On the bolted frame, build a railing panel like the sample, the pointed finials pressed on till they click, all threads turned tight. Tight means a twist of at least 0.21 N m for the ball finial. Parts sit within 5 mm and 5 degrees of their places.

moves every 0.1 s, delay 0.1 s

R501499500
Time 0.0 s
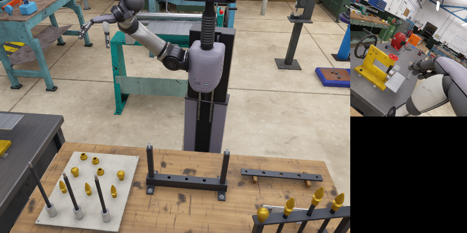C538 R427603493467587463406466504081t513490603i518589604m503590605r489590602e446614571

R501497500
R501490500e500491500
R502480500e500482500
R502471500e501473500
R502466500e502469499
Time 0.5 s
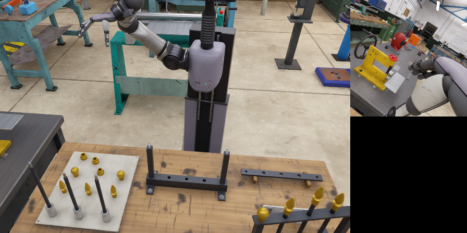C538 R427600493467587463406466504081t513490603i518589604m503590605r489590602e446612570

R502467500e501469499
R501471500e499471500
R501479500e497477501
R501488500
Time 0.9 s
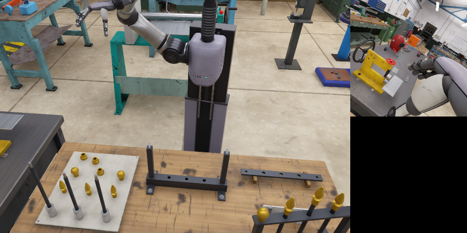C538 R427590494467587463406466504081t513490603i518589604m503590605r489590602e446602570

hold
hold
hold
hold
B505502508
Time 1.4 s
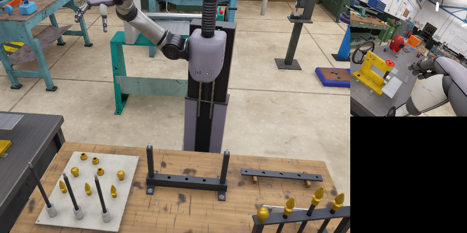C538 R427588494467587463406466504081t513490603i518589604m503590605r489590602e446599571

B514505523
B525509541
B534512556
B540514565
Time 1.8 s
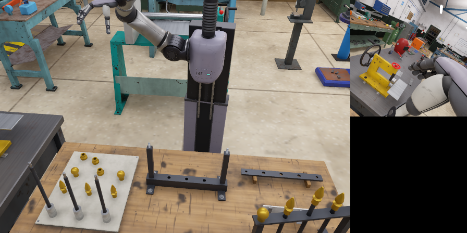C538 R432587483469586460406466498081t513490603i518589604m503590605r489590602e447599559

B542515569
B540515567
B535514559
B528511546
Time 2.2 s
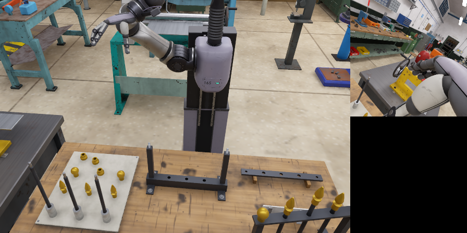C538 R455588443477587456408466480081t513490603i518589604m503590605r489590602e455599523

B518506530
hold
hold
hold
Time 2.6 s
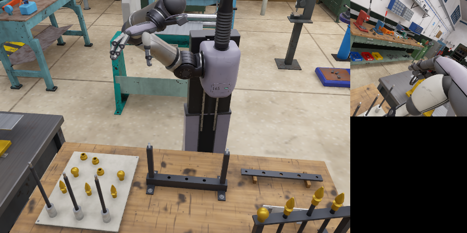C538 R470588426481587454411466471081t513490603i518589604m503590605r489590602e461599506

hold
hold
hold
hold
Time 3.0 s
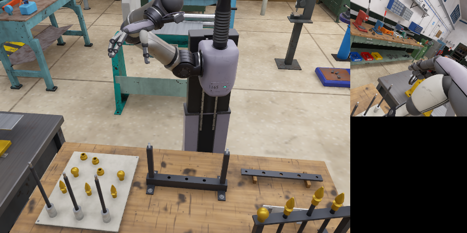C538 R469588428482587454411466471081t513490603i518589604m503590605r489590602e461599507

hold
hold
hold
hold
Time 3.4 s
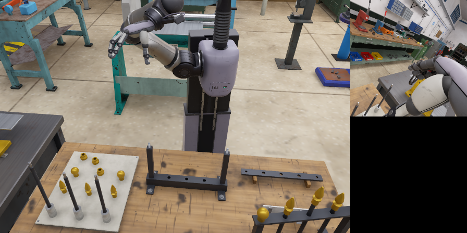C538 R469588428482587454411466471081t513490603i518589604m503590605r489590602e461599507

hold
Ri499500500m500493500r500498500
Ri497500500m500474495r500479500
Ri496500500m501455478r501453487
Ri496500500m502455461r502449465
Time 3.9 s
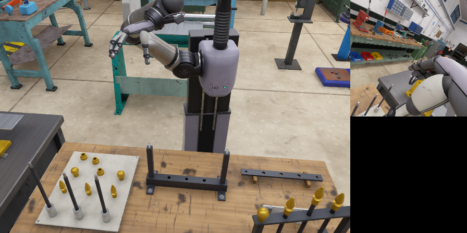C538 R469588428482587454411466471081t513490603i517589604m503586605r489589602e461599507

Rm501472463r502465454
Rr501488467
Rr501498484
Rm500500497r500500495
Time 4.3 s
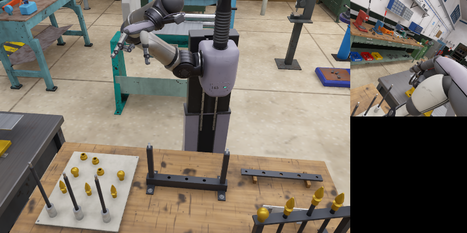C538 R469588428482587454411466471060t513489603i513588604m505537565r491534561e461599507

hold
R501501498
R501504492500498500500
R500510484500496501500e500501498
